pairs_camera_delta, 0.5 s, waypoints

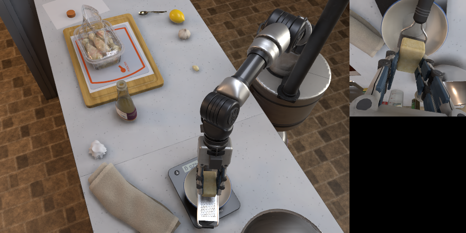R 100 194 896, -3 81 58, 100 3 0, 39. Camera 1013, 2 -54 -84

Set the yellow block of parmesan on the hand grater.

position x=+1 y=+26 z=-3 rotation rx=-0.3 ry=+0.6 rz=+1.4 grip=-3
